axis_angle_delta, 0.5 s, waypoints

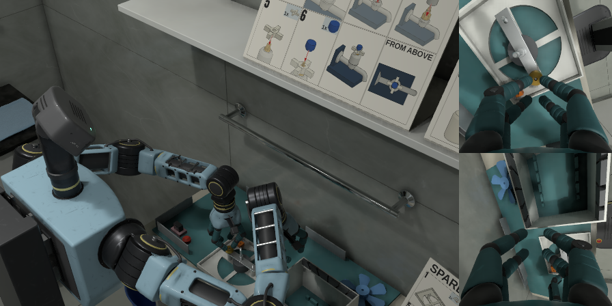R 448 -306 179, 33 -6 -94, -91 22 -34, 23, tips 19 -19 131, 19 20 131, -19 19 131, -19 -19 131. L 429 -90 67, 0 -1 -100, -90 43 0, 9, tips 19 14 131, 19 -12 130, -19 -13 131, -19 13 131. Camera -334 -983 1264, 53 60 -60, 72 -69 -5

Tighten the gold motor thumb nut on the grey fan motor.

right position: 0.0 0.0 0.0; gripper: 2.3; thumb: 0.0 0.0 0.1; index: 0.0 0.1 0.0; middle: 0.0 0.0 0.0; ring: 0.0 0.0 0.0
left position: 0.8 -1.0 -0.5; rotation: 0.01 0.00 -1.00 43.5; gripper: 1.3; thumb: 0.0 0.0 0.0; index: 0.0 -0.3 0.3; middle: 0.0 0.0 0.0; ring: 0.0 0.0 0.0
